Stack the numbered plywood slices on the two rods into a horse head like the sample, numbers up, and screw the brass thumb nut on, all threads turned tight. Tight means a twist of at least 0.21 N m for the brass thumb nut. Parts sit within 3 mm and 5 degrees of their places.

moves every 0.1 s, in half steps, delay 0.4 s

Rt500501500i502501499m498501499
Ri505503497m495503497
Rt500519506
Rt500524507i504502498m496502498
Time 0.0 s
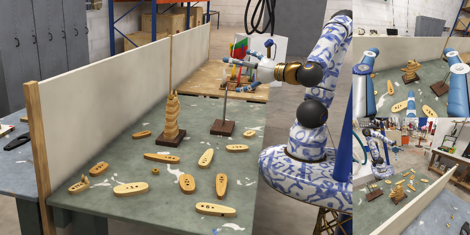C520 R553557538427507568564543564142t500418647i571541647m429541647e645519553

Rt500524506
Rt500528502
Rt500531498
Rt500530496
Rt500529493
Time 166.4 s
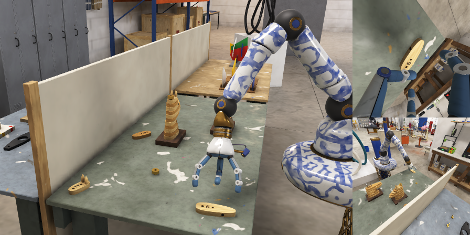C520 R531637475489587451480450416086t500506628i565537646m437537646e586519521

R502502500i505503498m494503498
R504520502i505503498m494503498
R504542502500498500500t500500494m494503498
R504560502t500499497
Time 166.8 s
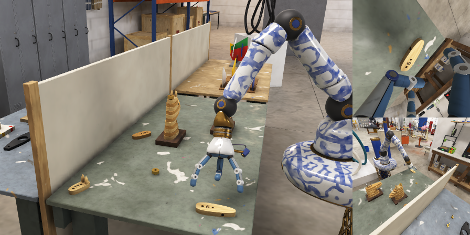C520 R531637475489587451480450416104t500520618i570541645m431540646e586519521

R504566502500498500500t500499498
R502558502t500499498
R500542500
R502526500500500502500t500499497
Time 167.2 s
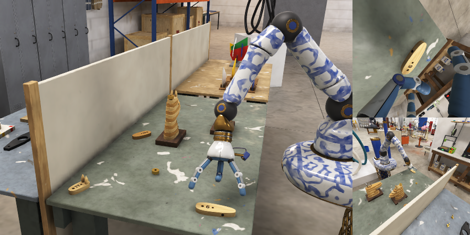C520 R532642475489587451480450416121t500529607i577544643m423544643e583522522

R502514500t500500496
Rt500500496
hold
R500500500
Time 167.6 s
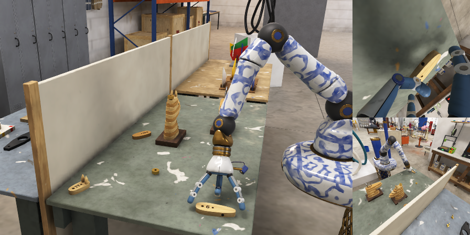C520 R532654475490587451481450415123t500528604i578545643m421545643e576531527

hold
Rt500500501
hold
Rt500500502
hold
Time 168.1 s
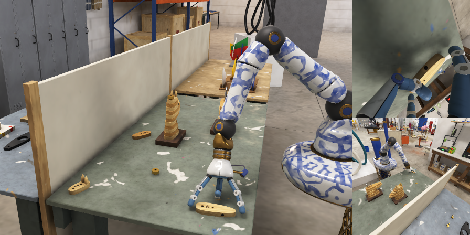C520 R532656475489587451481450415123t500528599i578545643m421545643e575532528

Rt500500498i494497503m506497503
Rt500499497i491495504
Ri485491506m513492506
Ri487492505m512493505
Ri489493503m510494503
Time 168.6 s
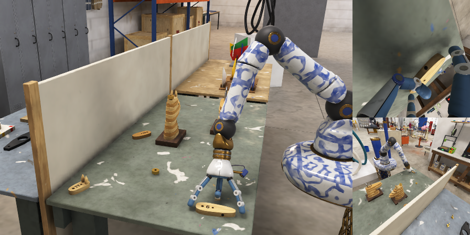C520 R532656475489587451481450415123t500528601i578545643m421545643e575532528

Ri487494503m511494503
Ri485494503m515494504
Rm518494504
Rt500501501m519495504
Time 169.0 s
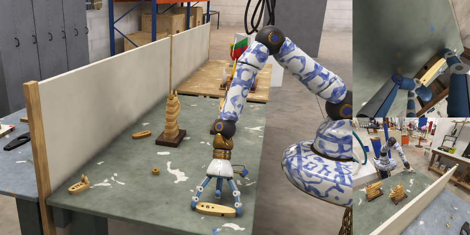C520 R532656475489587451481450415105t500527598i566537648m431539648e575532528

Rt500501502
Rm517496504
hold
hold
R504480522500502500500
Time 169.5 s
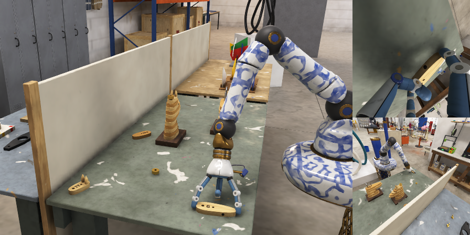C520 R532656475489587451481450415103t500527599i566534648m433536648e575532528

R511460545500506500500
R518450566500512500500e549452521
R519452582500518500500
R522454590500522500500
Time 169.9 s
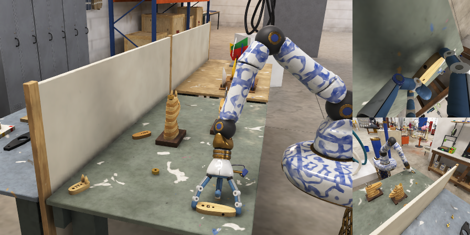C520 R532656475489587451481450416103t500528600i566534648m433536648e575532528

R525456594500524498500
R524458592500524498500
R524460592500526500500
R526462592500530500500
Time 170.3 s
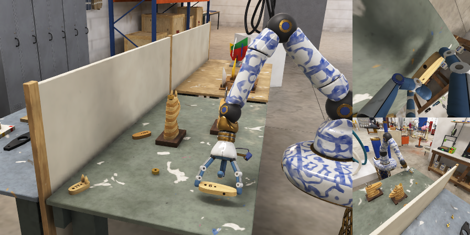C520 R536645492483586453472450418102t500528600i567533648m433536648e585523534

R526462592500532498500e557468492
R524464588500532498500
R524464586502532500500
R524464590502534500500
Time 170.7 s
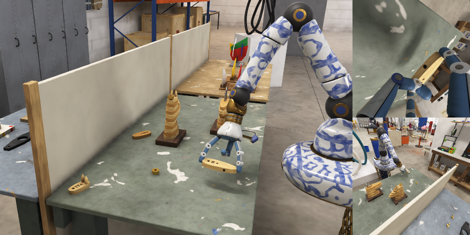C520 R541636512474586457457449425102t500528600i567533648m433536648e599514540

R524464588500534498500
R522466586500534498500
R522466586500534500500
R524466586502536500500
